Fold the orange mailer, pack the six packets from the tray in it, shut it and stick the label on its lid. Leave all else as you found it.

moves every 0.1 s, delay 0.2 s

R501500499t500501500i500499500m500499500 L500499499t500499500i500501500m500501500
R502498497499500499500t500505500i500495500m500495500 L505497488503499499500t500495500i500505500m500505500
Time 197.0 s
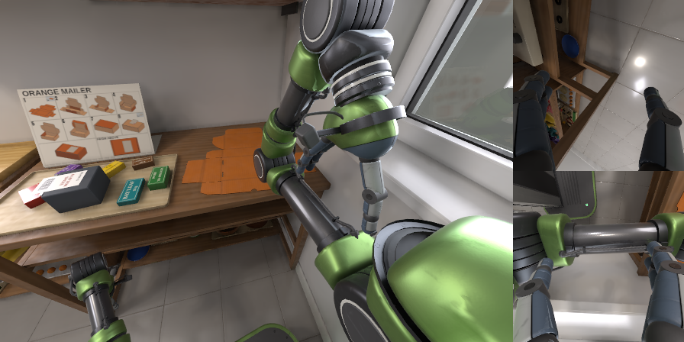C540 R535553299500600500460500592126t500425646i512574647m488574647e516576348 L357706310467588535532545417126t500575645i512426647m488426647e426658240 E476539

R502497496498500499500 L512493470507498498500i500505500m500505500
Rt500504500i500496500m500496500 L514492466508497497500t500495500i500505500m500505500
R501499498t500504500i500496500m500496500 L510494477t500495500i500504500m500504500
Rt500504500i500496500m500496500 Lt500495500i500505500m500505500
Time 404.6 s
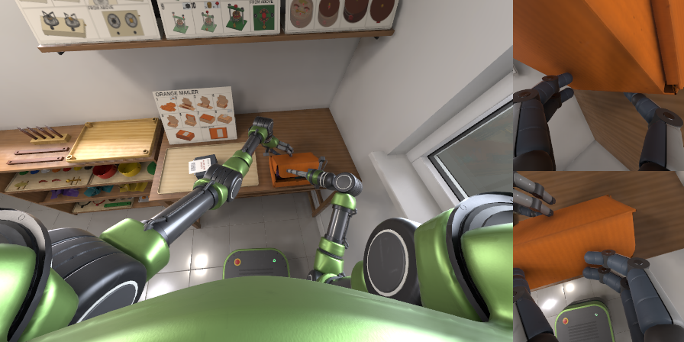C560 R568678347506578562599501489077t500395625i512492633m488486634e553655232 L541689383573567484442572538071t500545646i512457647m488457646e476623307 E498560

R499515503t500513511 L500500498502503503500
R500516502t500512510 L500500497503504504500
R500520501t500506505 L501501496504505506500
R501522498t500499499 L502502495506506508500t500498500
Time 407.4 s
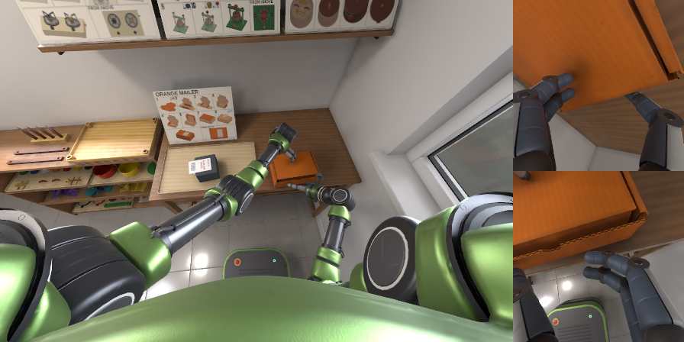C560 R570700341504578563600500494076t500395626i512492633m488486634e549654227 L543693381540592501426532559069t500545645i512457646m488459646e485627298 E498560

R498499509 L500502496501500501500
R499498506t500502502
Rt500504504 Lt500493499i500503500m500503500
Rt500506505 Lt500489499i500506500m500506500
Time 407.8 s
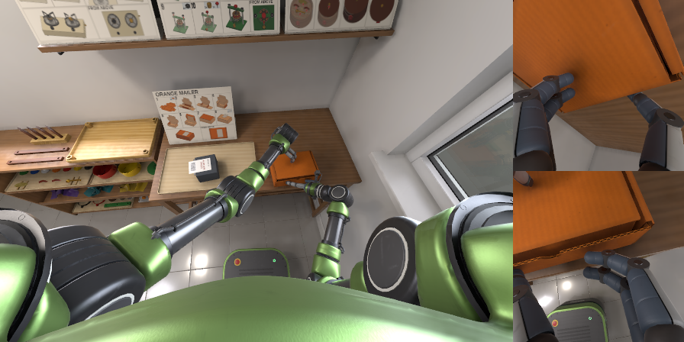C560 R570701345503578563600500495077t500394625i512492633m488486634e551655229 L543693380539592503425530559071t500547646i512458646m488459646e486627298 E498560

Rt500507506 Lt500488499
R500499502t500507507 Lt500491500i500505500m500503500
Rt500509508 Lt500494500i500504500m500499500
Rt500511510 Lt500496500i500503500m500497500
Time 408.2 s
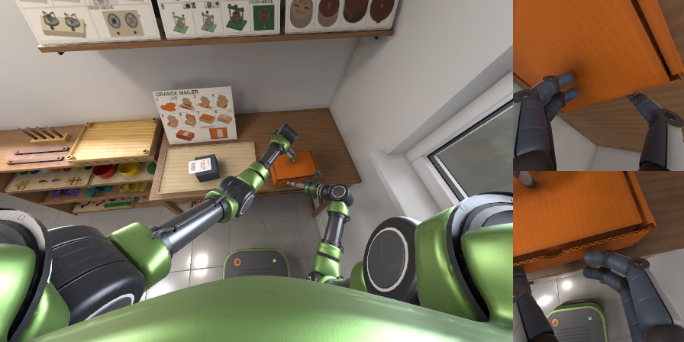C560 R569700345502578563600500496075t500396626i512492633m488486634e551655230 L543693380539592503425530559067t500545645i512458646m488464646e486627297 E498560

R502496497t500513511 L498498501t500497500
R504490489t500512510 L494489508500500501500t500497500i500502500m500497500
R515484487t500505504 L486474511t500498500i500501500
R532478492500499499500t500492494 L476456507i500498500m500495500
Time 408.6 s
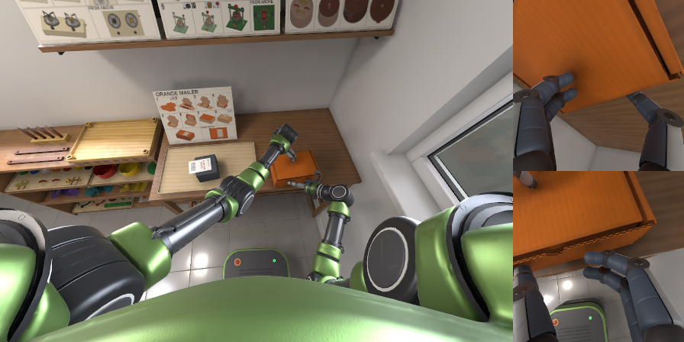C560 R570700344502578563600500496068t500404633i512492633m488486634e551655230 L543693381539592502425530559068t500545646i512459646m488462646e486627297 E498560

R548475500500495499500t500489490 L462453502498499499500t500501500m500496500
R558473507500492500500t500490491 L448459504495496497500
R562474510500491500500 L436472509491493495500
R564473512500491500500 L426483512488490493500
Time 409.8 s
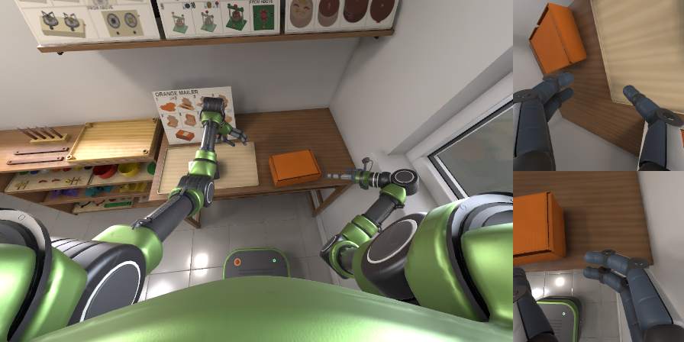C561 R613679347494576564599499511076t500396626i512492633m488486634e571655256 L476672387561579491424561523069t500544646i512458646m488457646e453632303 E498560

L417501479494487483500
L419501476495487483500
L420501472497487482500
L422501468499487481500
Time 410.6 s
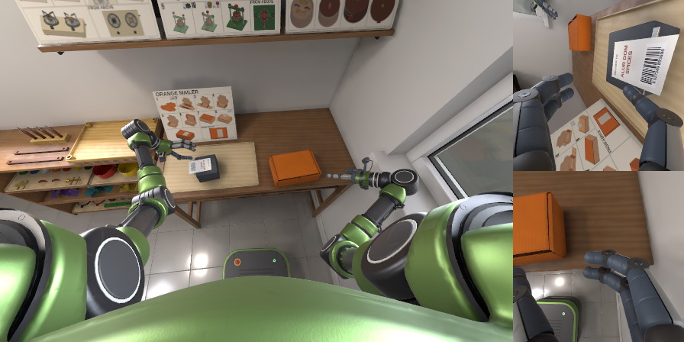C561 R613679347494576564599499511076t500396626i512492633m488486634e571655256 L419673371590543508457590495069t500544646i512458646m488457646e420636293 E498560

L466523475503492489500
L489536487
L509542498
L519539503
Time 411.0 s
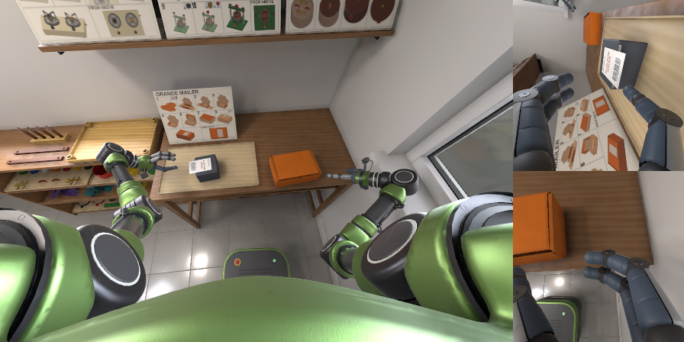C560 R613679347494576564599499511076t500396626i512492633m488486634e572655257 L401678360594526521475597494069t500544646i512458646m488457646e410637285 E498560

L519528503
L512515501
hold
hold
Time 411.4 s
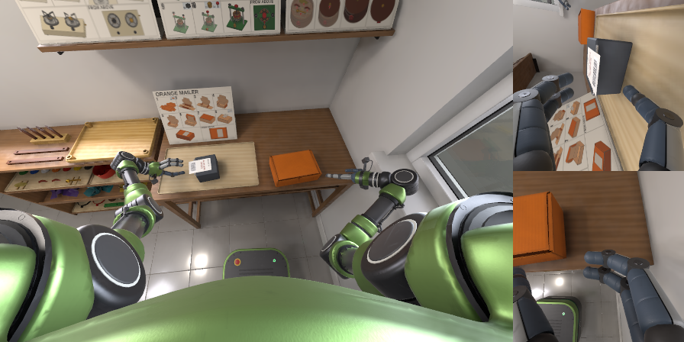C561 R613679347494576564599499511076t500396626i512492633m488486634e571655256 L406691361594525521475597494069t500544646i512458646m488457646e410636285 E498560

hold
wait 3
R502500499 L501498500
hold
hold
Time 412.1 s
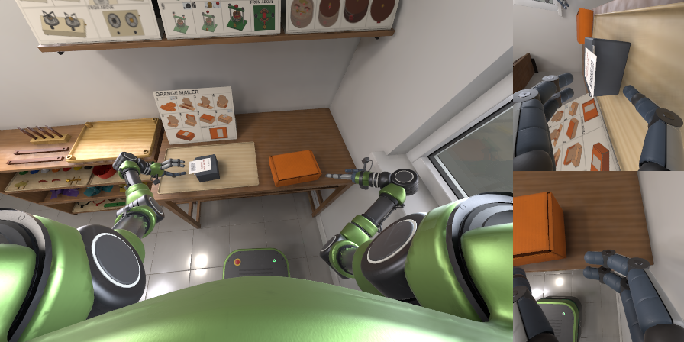C561 R613679347494576564599499511076t500396626i512492633m488486634e571655257 L407692361594526521475597494069t500544646i512458646m488457646e411637285 E498560

hold
L511498501t500496500i500504500m500504500
L522497503t500488500i500512500m500512500
L526497504t500488500i500512500m500512500
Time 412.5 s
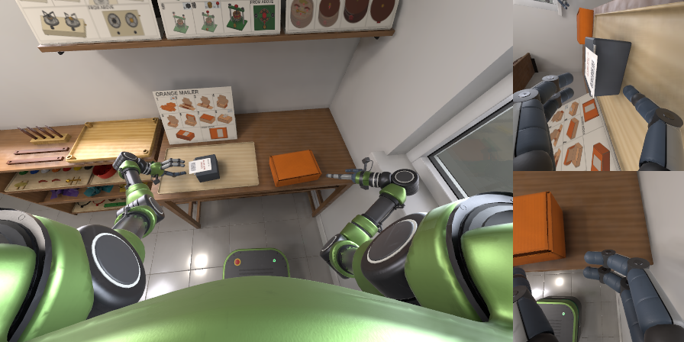C561 R613680347494576564599499511076t500396626i512492633m488486634e572655257 L407691361594526521475597494069t500544646i512458646m488457646e411637286 E498560

L521498503t500488500i500512500m500512500
L512499502t500488500i500512500m500512500
L506500500t500488500i500512500m500512500
Lt500488500i500512500m500512500
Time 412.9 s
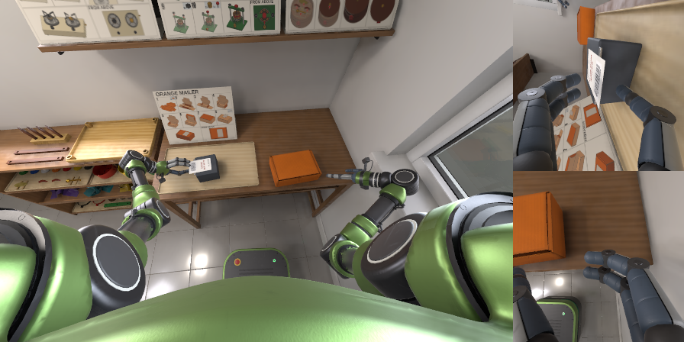C561 R613680347494576564599499511076t500396626i512492633m488486634e571655257 L414691363594526522475597494046t500532646i512469646m488469647e416640284 E498560

Lt500488500i500512500m500512500
R500499499 Lt500497499i500502499m500502499
Lt500489495i500508497m500509497
Lt500497500i500502500m500503500
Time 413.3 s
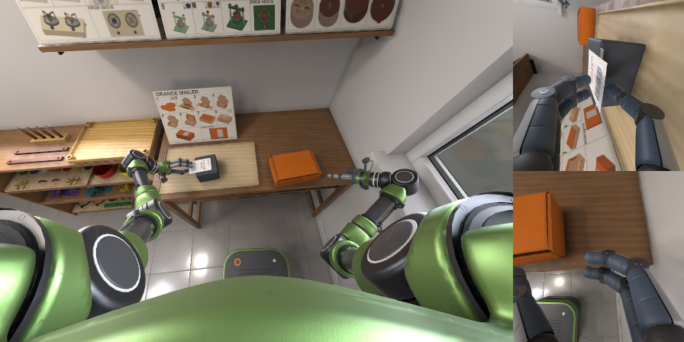C561 R613680347494576564599499511076t500396626i512492633m488486634e572655257 L416691363594526521475597494018t500518646i512483647m488482647e417640284 E498560

L500498499t500490497i500508498m500508498
L500491499t500484493i500513495m500512495
L501484500t500502501i500499501m500499501
L504476500500500503500t500498500i500501500m500502500
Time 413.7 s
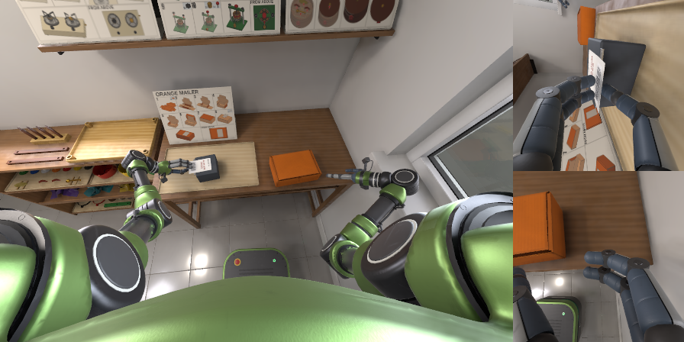C561 R613679347494576564599499511076t500396626i512492633m488486634e572655257 L416691363594526521475597494005t500511644i512488645m488488645e417640284 E498560

L507471501499500507500t500493497i500506498m500507498
L512468501498501511500t500489495i500508497m500509497
L516466502497501513500t500492496
L518465503497500513500t500495498i500505499m500505498
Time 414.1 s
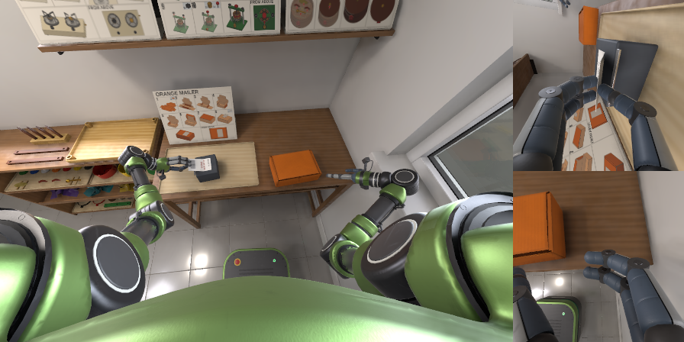C561 R613679347494576564599499511076t500396626i512492633m488486634e572655257 L417684364593530522471596493000t500506643i512492645m488492645e419642282 E498560

L520465504498500512500t500496499i500504499m500504499
L519466504500499509500t500497499i500503499m500503499
L521469506501498507500t500498499i500502499m500502499
L533480519497492505500t500499500i500501500m500501500
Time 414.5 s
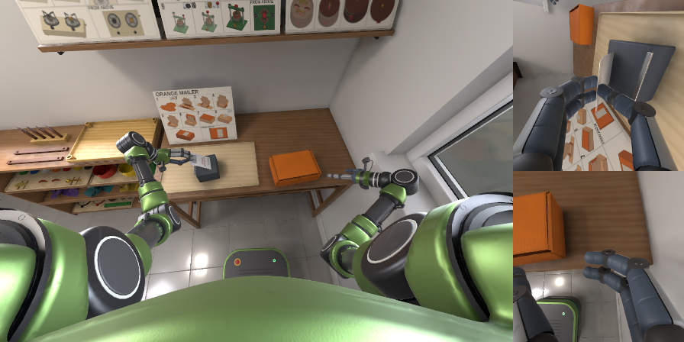C561 R613679347494576564599499511076t500396626i512492633m488486634e571655257 L423672365587545520456589490000t500506643i512492645m488493645e424644281 E498560

L547491533492486505500t500501501i500499500
L560499542488481505500t500502501m500499500
L566502545487478506500i500499501
L570501543489477507500t500502501i500498501
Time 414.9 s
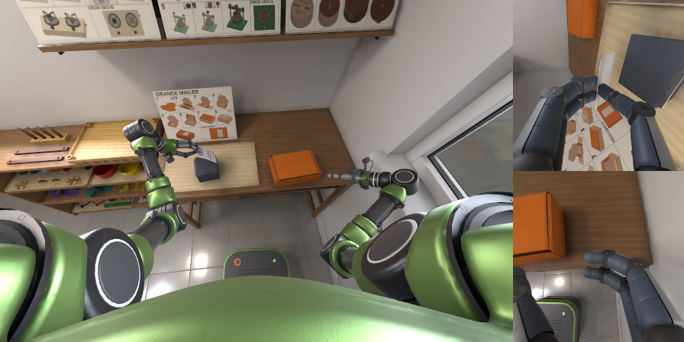C560 R613679348494576564599499511076t500396626i512492633m488486634e572655257 L434664372581553526450585483000t500507643i512492645m488492645e430644284 E498560

L573500539492475508500m500498501
L576498533495474509500t500504502i500499501
L578498527497474509500t500504501
L580498521499473509500t500504501
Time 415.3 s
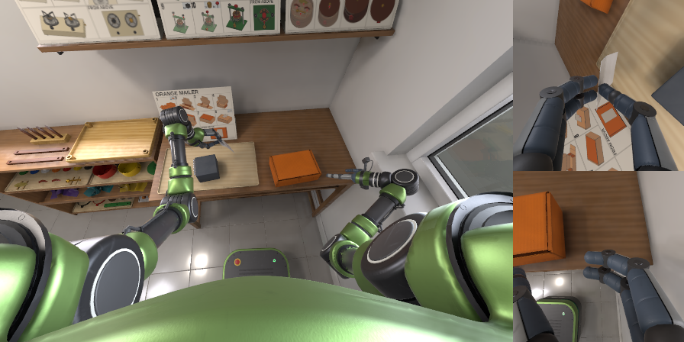C561 R613680347494576564599499511076t500396626i512492633m488486634e571655256 L458665388566564538451576457001t500509644i512490646m488491645e440641292 E498560

L582499515501473509500
L583499506503473508500
L584499497506473506500
L583499487508473505500
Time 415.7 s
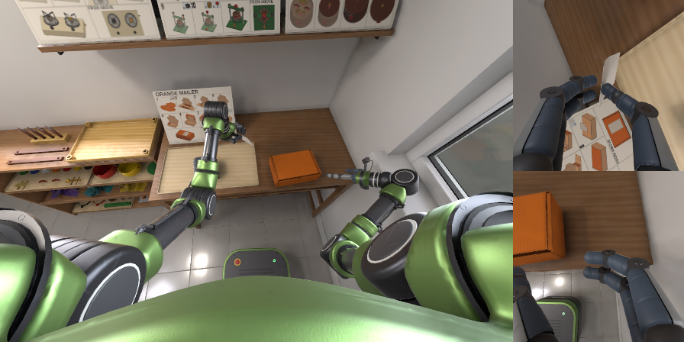C561 R613680347494576564599499511076t500396626i512492633m488486634e571655257 L487665397542572555460569440006t500513646i512489647m488490646e456638296 E498560

L581499479509474503500
L578499471510475501500
L575500465511477499500t500499500
L572498459512478498500
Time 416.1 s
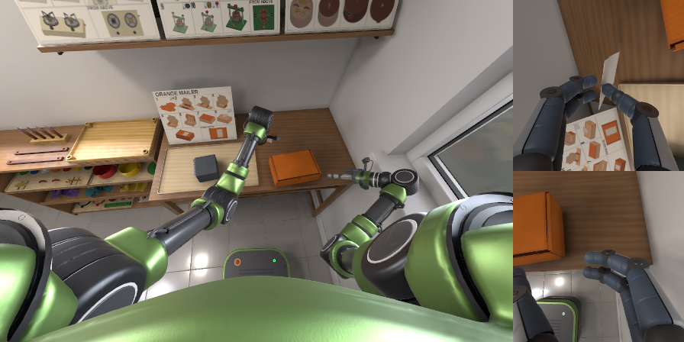C561 R613680347494576564599499511076t500396626i512492633m488486634e571655257 L517665395516569570476572435006t500513646i512489647m488490646e474636292 E498560

L569496454512479496500
L565493448512480494500t500499500
L558491447511482493500
L539493462508488495500
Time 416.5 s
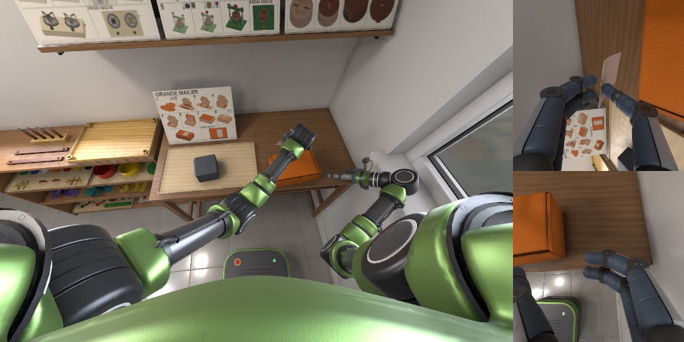C561 R613680347494576564599499511076t500396626i512492633m488486634e571655257 L543665381495558581495581442005t500512646i512489647m488490646e488634285 E498560

L518495481
hold
hold
hold
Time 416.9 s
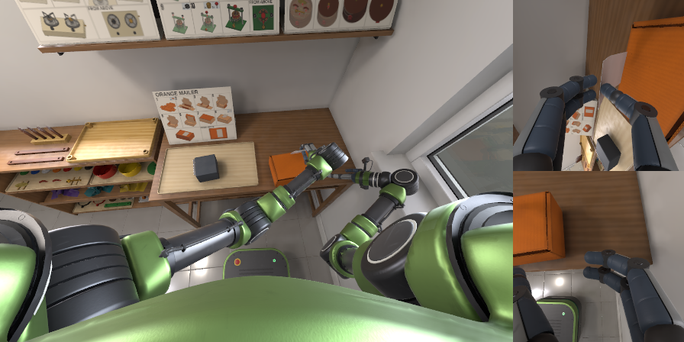C560 R613680348494576564599499511076t500396626i512492633m488486634e570655257 L559662368484550585509587451005t500512646i512489647m488490646e497632278 E498560

hold
hold
hold
L498500498
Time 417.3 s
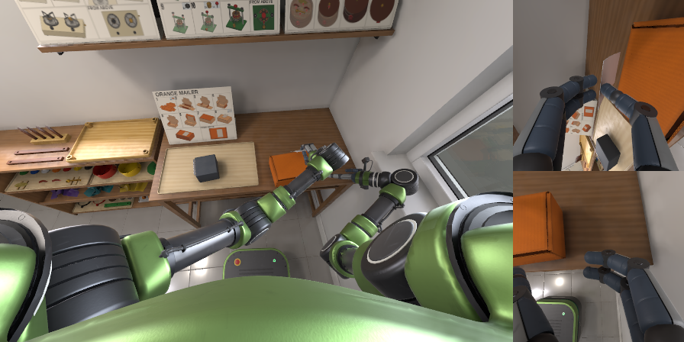C561 R613680347494576564599499511076t500396626i512492633m488486634e571655257 L559662368484550585509587451005t500512646i512489647m488490646e497632278 E498560

hold
hold
hold
hold
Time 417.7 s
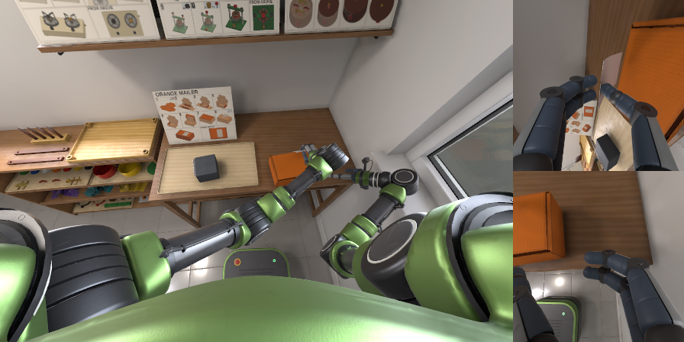C560 R613680347494576564599499511076t500396626i512492633m488486634e571655257 L559662367484550585509587451005t500512646i512489647m488490646e497633278 E498560

L498499502t500508499i500492500m500491500
L498499505t500515499i500488500m500487501
L497499507t500516499
L498500506500499500500t500512499i500493500m500493500
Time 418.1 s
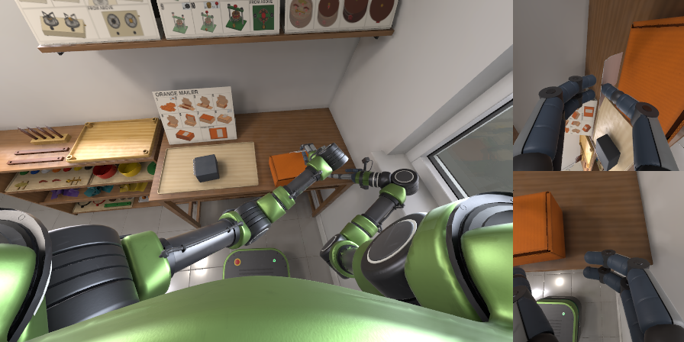C560 R613680347494576564599499511076t500396626i512492633m488486634e571655257 L559662368484550585509587451012t500515645i512486647m488486646e497633278 E498560

L498500504t500507499
hold
Lt500501500
Lt500499501
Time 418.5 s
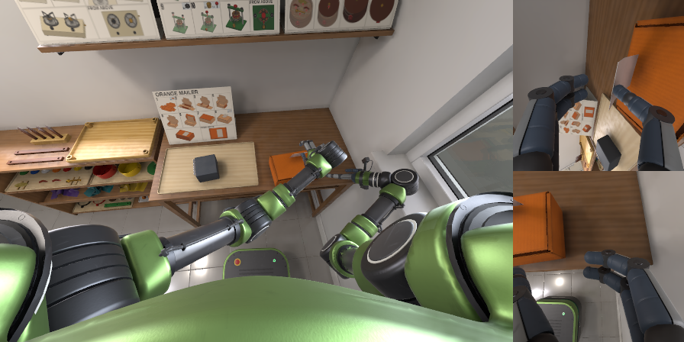C561 R613680347494576564599499511076t500396626i512492633m488486634e571655257 L558663370483550585509587451035t500530644i512477647m488477646e498631279 E498560

Lt500497501
Lt500496501
Lt500496501
Lt500496501
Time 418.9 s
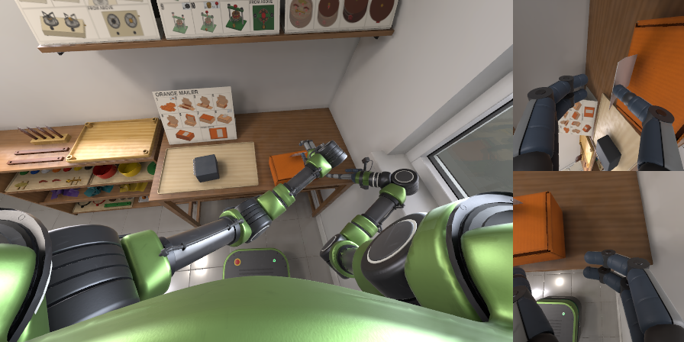C560 R613680347494576564599499511076t500396626i512492633m488486634e571655257 L558663370483550585509587451035t500529645i512477647m488477646e497631280 E498560

Lt500497500
Lt500497500
hold
hold
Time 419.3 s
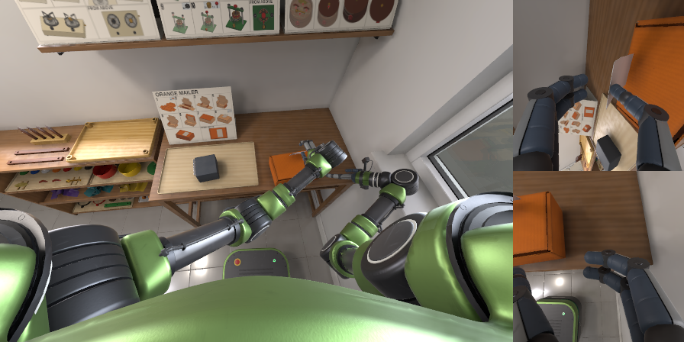C561 R613680347494576564599499511076t500396626i512492633m488486634e571655257 L558663370483550585509587451030t500525646i512477647m488477646e497631280 E498560

hold
L500503497
L500507496
L500510496
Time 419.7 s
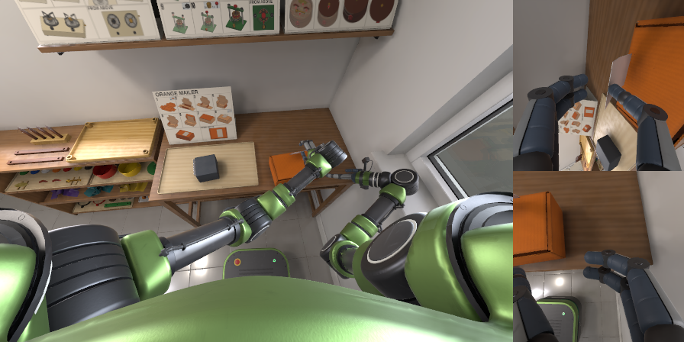C561 R613680347494576564599499511076t500396626i512492633m488486634e571655257 L558663370483550585509587451029t500523646i512477647m488477646e497631279 E498560

L500512496t500501500
L500514494499500499500
L500517491496500499500
L501518489492500498500
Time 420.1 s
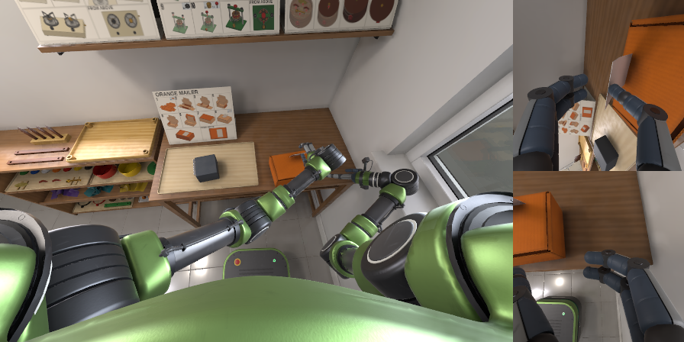C560 R613680347494576564599499511076t500396626i512492633m488486634e571655257 L559667369483550585509587451029t500523646i512477647m488477646e497632279 E498560

L501519490488501497500
L499519492484501493500
L497519495481502488500
L495518498479503481500
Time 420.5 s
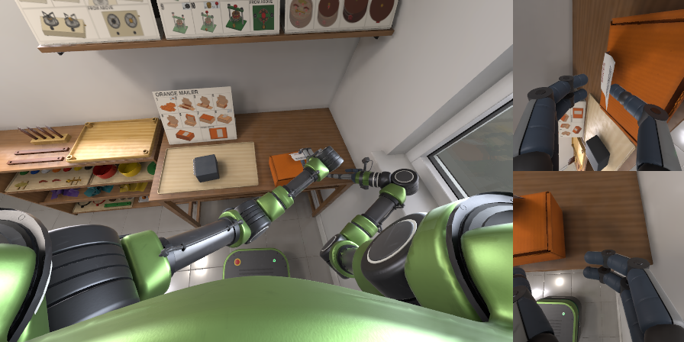C560 R613680348494576564599499511076t500396626i512492633m488486634e571655257 L559674366485559579511581442030t500524646i512477647m488477646e497632279 E498560

L494517500477504477500
L494515500476505474500
L496512500475507474500
L498510499475509474500t500501499
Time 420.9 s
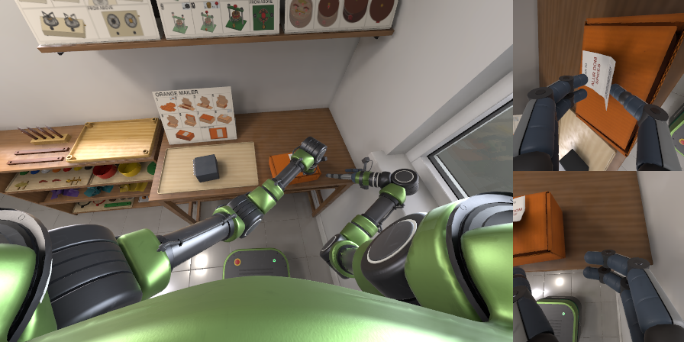C561 R613680347494576564599499511076t500396626i512492633m488486634e571655257 L558681365504580561525558422030t500524646i512477647m488477646e491633283 E498560

L499509500475510475500
L499508501477509476500
L498508501480508479500
L498509500487505486500
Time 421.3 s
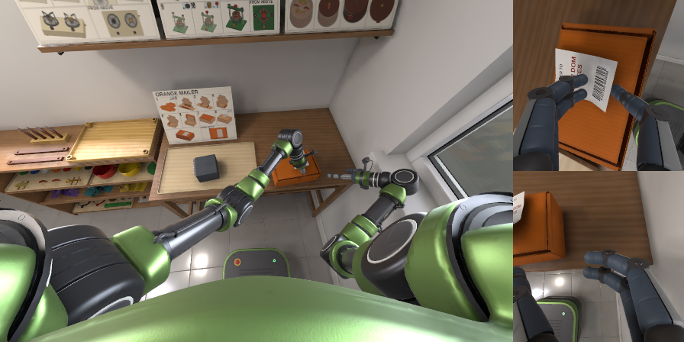C561 R613680347494576564599499511076t500396626i512492633m488486634e571655257 L559686364535588532528522407030t500525645i512477647m488477646e484632291 E498560

L498509499493503493500t500500501
L499507498t500501501i500501500
Lt500497500i500504499m500503500
L499502498500500500500t500493498i500506498m500505499
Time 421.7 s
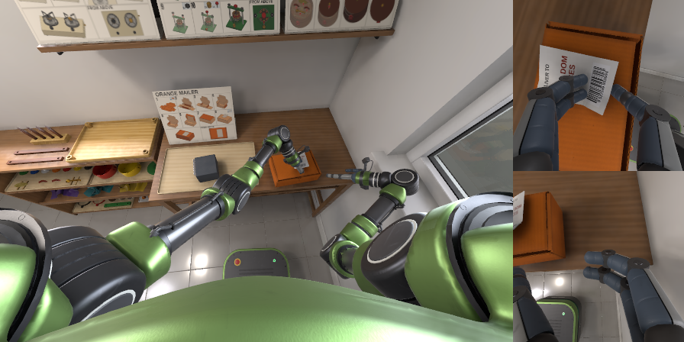C561 R613680347494576564599499511076t500396626i512492633m488486634e571655256 L559689364550585516525503403031t500525645i512477647m488477646e482627299 E498560

hold
hold
L498496499t500498499i500500501m500502500
L498491498t500499500i500499501
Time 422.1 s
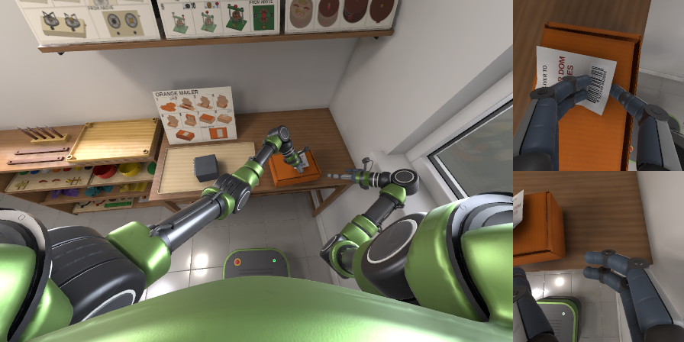C560 R613680348494576564599499511076t500396626i512492633m488486634e571655257 L559689364551585516525503403025t500523645i512482645m488479646e482627300 E498560

L499490498t500501501m500501501
Li500499501
Lt500503501i500495501m500497501
hold
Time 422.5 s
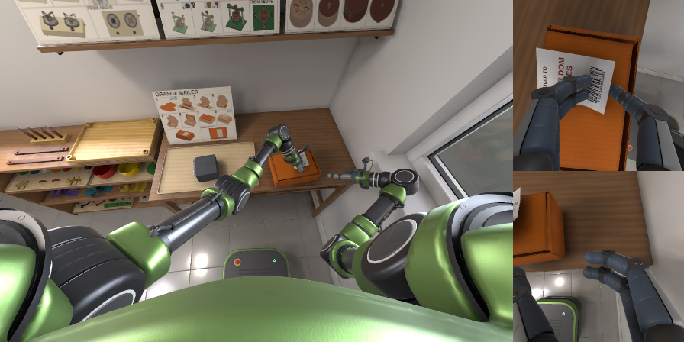C561 R613680347494576564599499511076t500396626i512492633m488486634e571655257 L559687364551585515525503403024t500522645i512482646m488480646e482628299 E498560

Lt500502501
hold
hold
L499498497
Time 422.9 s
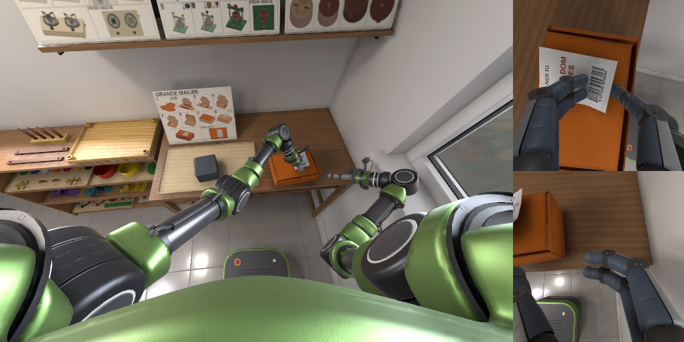C561 R613680347494576564599499511076t500396626i512492633m488486634e571655257 L559687364551585515525503403030t500525646i512477647m488478647e482628299 E498560

L498498494
L498498492
L499498492
hold
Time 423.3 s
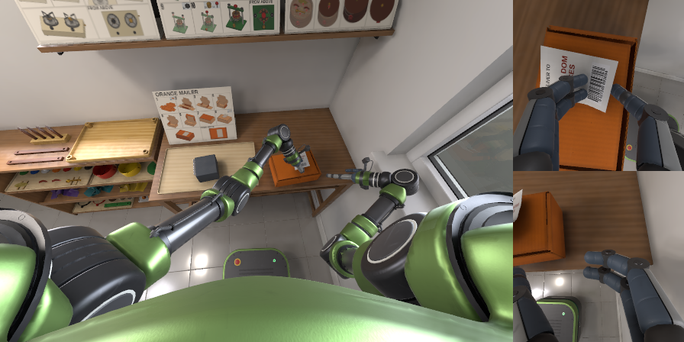C561 R613680347494576564599499511076t500396626i512492633m488486634e571655257 L559686363551585516525503403031t500525646i512477647m488477647e482628298 E498560

Lt500499499
hold
hold
hold
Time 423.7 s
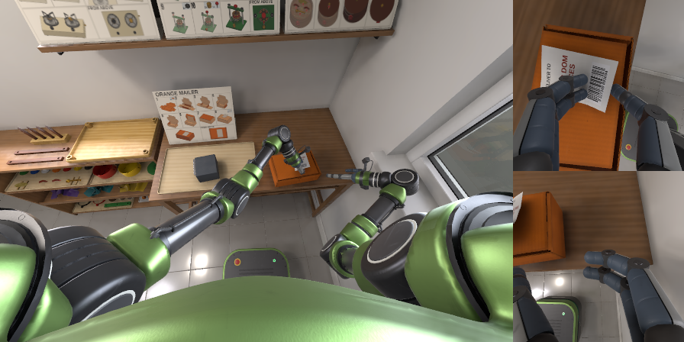C561 R613680347494576564599499511076t500396626i512492633m488486634e571655257 L559686362551585515525503403030t500524646i512477647m488477647e481630297 E498560

L498499498
L498499495500497500500
L498499492500494500500
L498500489500493500500
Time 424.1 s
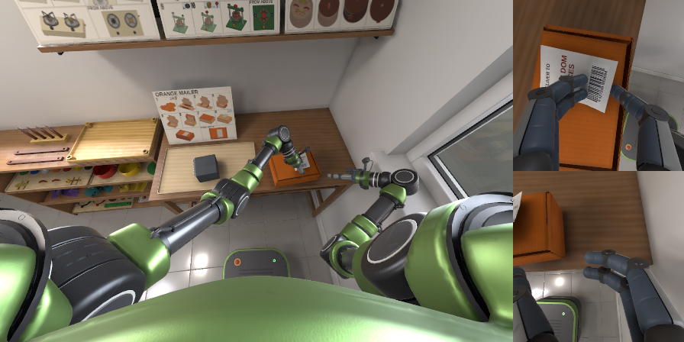C561 R613680347494576564599499511076t500396626i512492633m488486634e571655257 L559686361551585516525503403029t500524645i512477647m488477647e481630296 E498560

L498500489500493500500
L498504492500495500500
L498507495
L498509498t500500501
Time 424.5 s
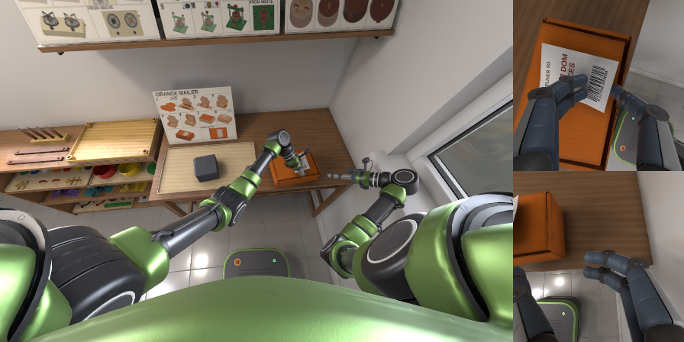C561 R613680347494576564599499511076t500396626i512492633m488486634e571655257 L559686358549585520533503406030t500524645i512477647m488477647e479635292 E498560

L499508499
hold
L499502499
hold
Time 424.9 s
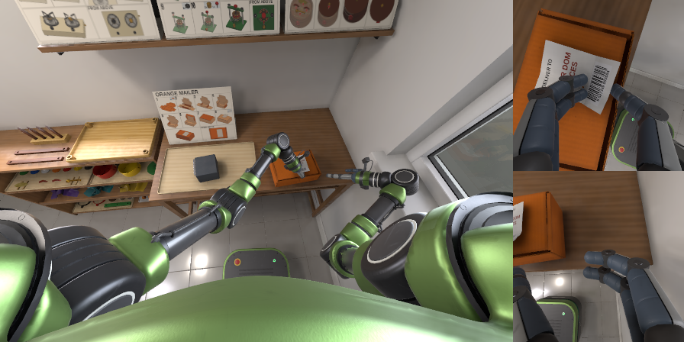C561 R613680347494576564599499511076t500396626i512492633m488486634e571655257 L559689358549585520534503406030t500525646i512477647m488478646e479636290 E498560

hold
L499498499t500499499
L498495499m500499501
L498494502500498499500
